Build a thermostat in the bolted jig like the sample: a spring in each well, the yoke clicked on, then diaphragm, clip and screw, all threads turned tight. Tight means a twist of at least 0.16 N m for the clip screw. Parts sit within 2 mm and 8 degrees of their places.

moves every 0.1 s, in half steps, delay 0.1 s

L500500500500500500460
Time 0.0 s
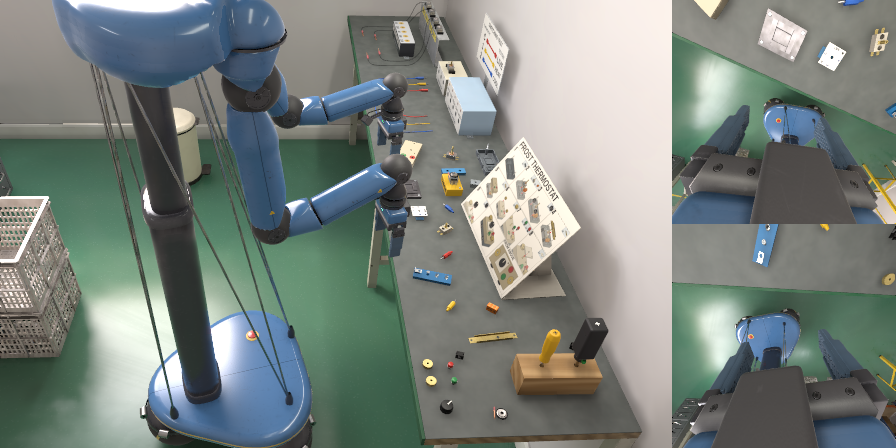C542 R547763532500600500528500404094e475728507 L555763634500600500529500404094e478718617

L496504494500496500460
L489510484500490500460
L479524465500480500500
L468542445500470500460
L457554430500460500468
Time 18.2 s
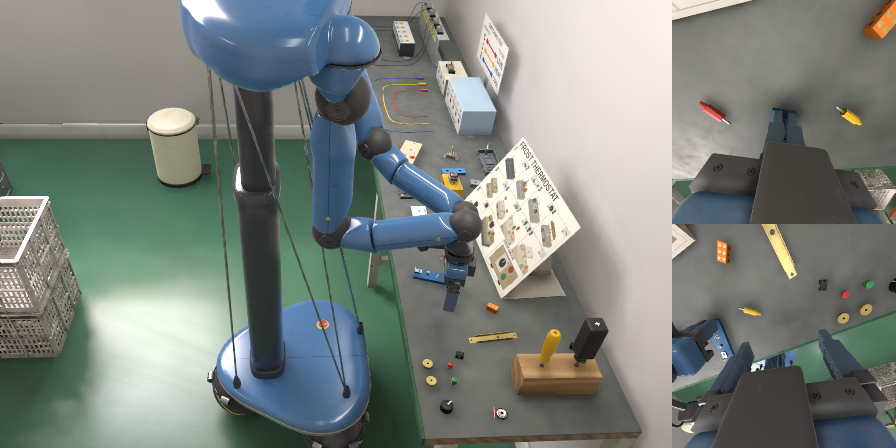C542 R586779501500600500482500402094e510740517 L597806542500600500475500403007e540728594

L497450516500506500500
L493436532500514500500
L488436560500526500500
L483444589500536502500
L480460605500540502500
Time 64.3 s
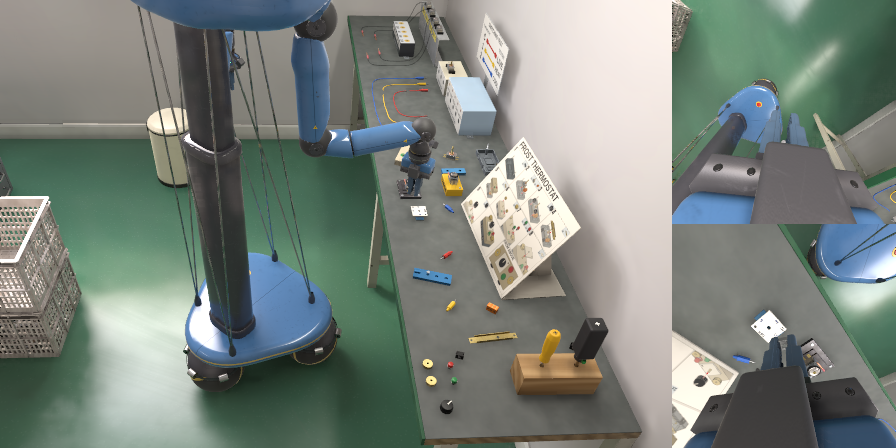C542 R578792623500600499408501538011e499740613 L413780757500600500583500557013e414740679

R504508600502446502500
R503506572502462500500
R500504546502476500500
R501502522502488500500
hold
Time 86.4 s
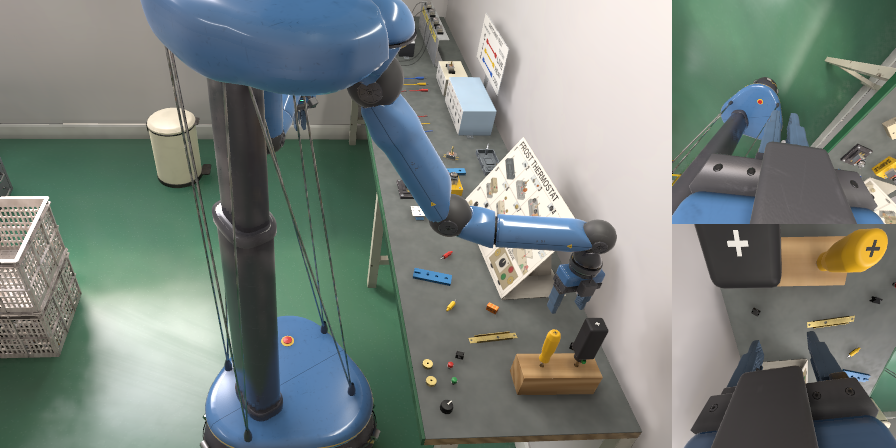C542 R654770483499600500401499485064e575713501 L485767672500600500594500533013e465727597

R514500487
hold
R498498502500500500500
hold
hold
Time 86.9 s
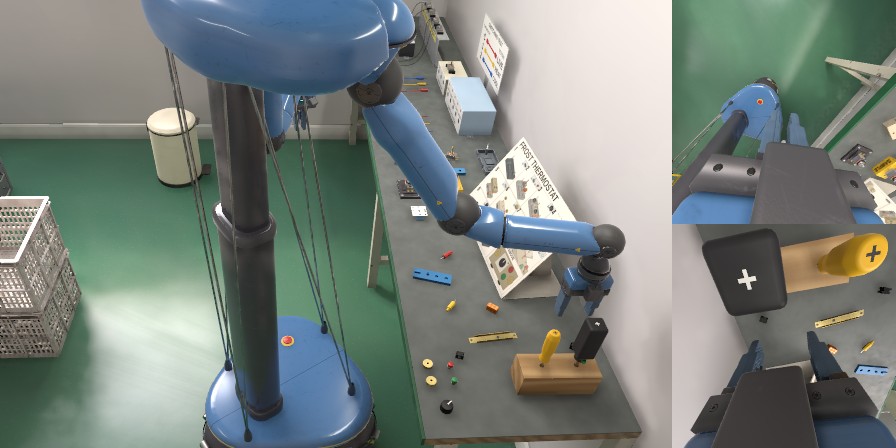C542 R657770481500600500400500495064e579710499 L485767672500600500594500533013e465727597

hold
hold
R503500484
R507500468500502500500
R510500452
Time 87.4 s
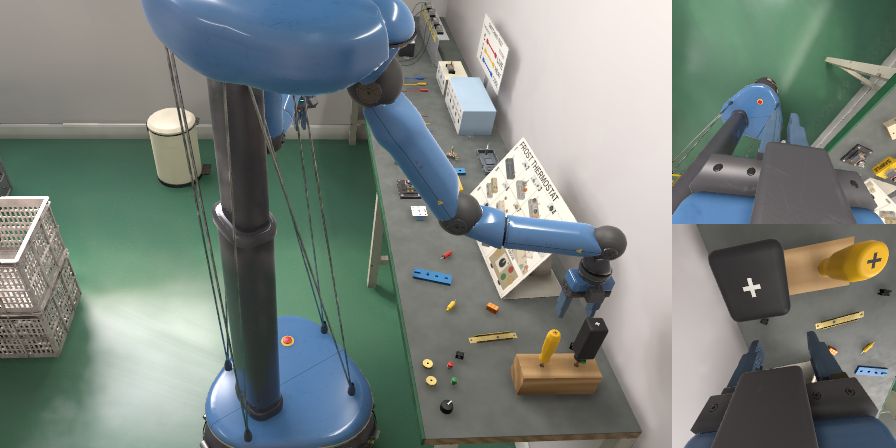C542 R657770478500600500400500495064e580710499 L485767672500600500594500533013e465727597

R512502440500502500500
R508510436
R504516438500502498500
R502514448
R501508462
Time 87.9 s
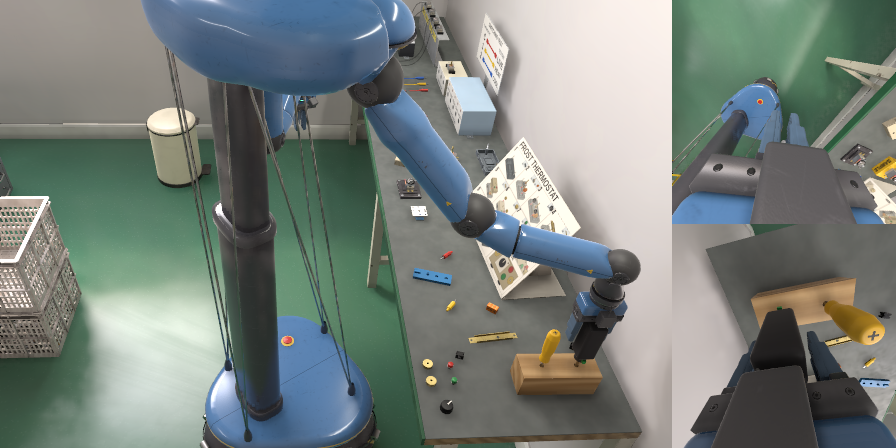C542 R659772462500600501400500497064e585704491 L485767672500600500594500533013e465727597

R501504482
hold
hold
R500498500
hold
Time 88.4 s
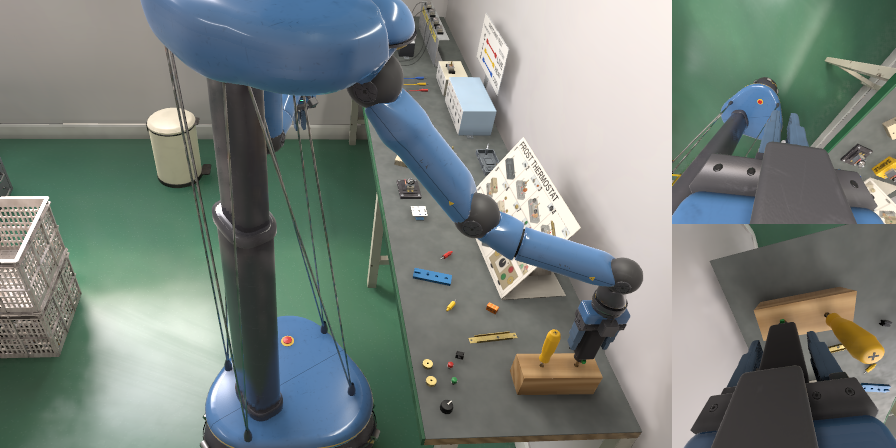C542 R660773459501600500400501497064e586702488 L485767672500600500594500533013e465727597

hold
R500500500500500500460
R500500500500500500460
R500498500500500500460
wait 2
R500500500500500500460
R500500500500500500490
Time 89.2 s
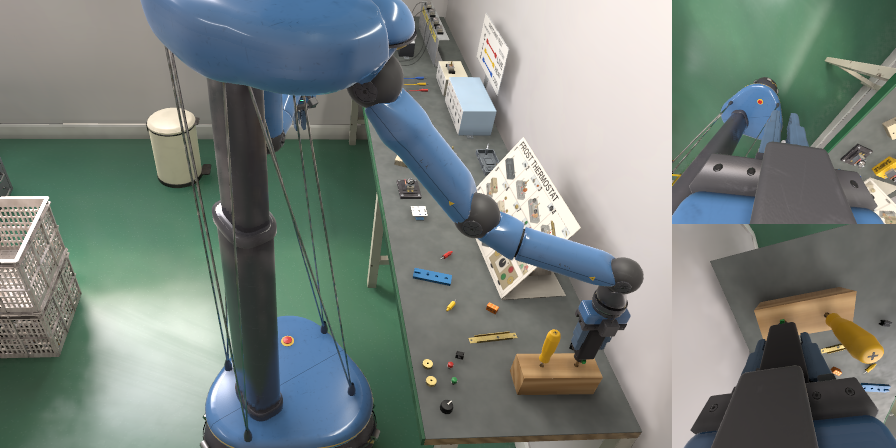C542 R660773459500600500400500497046e586702488 L485767672500600500594500533013e465727597

R500500500500500500490
R500500500500500500490
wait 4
R500490500
R500478500
R500456500
R498438500
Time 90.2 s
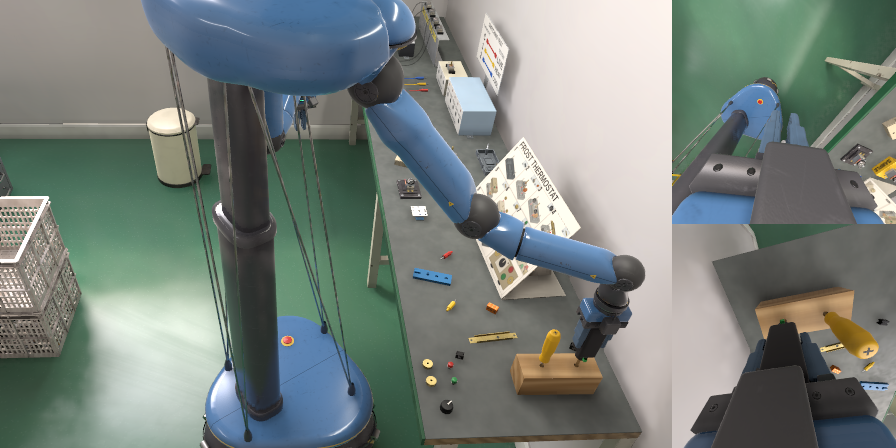C542 R660770459500600500400500497046e586702488 L485767672500600500594500533013e465727597

R498430500
R498432502
R500450500
R500470500
R500486500
